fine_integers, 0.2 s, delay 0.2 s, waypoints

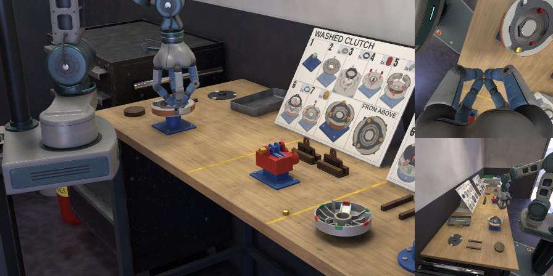R 355 77 130, 1 0 -100, 100 -6 1, 10, tips 0 -15 157, 15 0 156, 0 14 156, -14 0 156. Base. Camera 26 -1599 654, 22 91 -35, 97 -25 -5
35497,7734,12981,22795,21536,64,1035,0,-1527,15665,1459,0,15645,0,1408,15628,-1448,0,15644,0,0,0

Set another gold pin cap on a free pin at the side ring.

37779,16439,15981,13434,28406,60,0,0,-1286,15590,1030,0,15458,0,1046,15469,-1008,0,15460,3,0,3
